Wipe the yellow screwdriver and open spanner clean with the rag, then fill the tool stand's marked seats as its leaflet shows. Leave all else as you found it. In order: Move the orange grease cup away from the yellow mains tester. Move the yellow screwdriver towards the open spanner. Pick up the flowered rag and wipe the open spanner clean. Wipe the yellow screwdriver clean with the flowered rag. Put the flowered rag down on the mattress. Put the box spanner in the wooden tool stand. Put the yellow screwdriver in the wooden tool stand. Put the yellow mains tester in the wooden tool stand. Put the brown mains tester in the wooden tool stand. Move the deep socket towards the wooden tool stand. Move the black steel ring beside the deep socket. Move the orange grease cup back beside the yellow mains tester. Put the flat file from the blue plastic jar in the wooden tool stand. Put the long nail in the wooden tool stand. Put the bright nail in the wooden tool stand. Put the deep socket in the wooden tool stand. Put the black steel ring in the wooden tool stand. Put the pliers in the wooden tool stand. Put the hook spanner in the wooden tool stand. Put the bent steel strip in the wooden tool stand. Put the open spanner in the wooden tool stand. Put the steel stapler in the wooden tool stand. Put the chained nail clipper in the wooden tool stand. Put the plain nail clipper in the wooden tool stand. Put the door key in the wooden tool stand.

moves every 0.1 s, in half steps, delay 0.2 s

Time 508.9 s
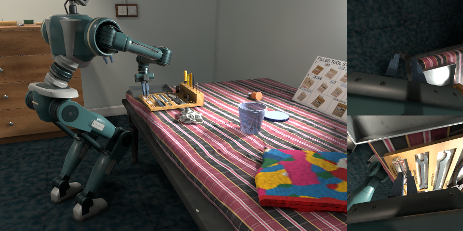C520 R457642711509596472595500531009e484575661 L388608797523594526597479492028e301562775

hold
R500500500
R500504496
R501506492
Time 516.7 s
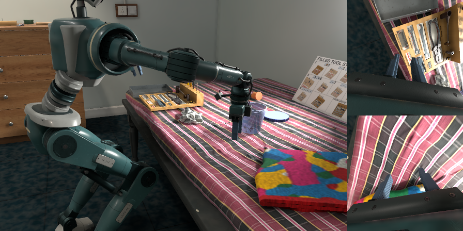C520 R557626520500600500540500592064e504550470 L449608696527594521594479474028e360562690

B493471493
B493469492
B492467491
B491466491
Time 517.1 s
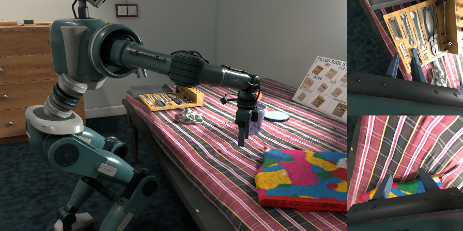C520 R561626505500600500542500591064e506550456 L456608684527594520594479472028e368562679

B491464491
B491463490
B491462490
B491462490
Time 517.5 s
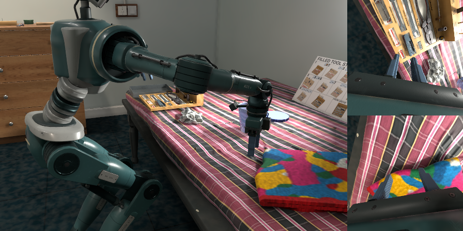C520 R565626488500600500544500590064e509550443 L465608670528594520593479469028e375562668

B490462490
B490462490
B491463490
B491464490
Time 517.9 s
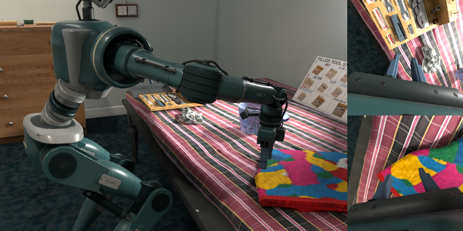C520 R569626464500600500547500588064e512550419 L476608649529594519592479466028e387562649

B492465491
B492467491
B492469492
B493471492
